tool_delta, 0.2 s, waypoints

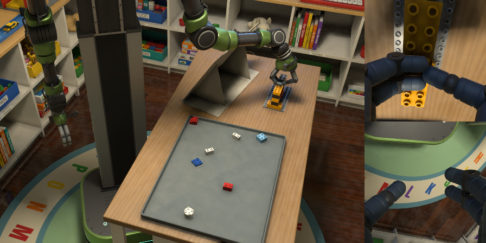R -519 1362 1438, 16 92 -35, 40 -39 -83, 45, tips 0 -32 145, 12 30 147, -12 30 147. L 455 1113 1543, 0 100 1, 94 0 -35, 0, tips 0 6 126, 12 -6 127, -12 -6 127. Base. Camera 1989, 1 65 76, 100 -1 0

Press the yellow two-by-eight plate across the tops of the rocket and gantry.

R500500500500500500501t500499500i500500500m500500500 L501499480500500500500t500504501i500493503m500494503 B500500500
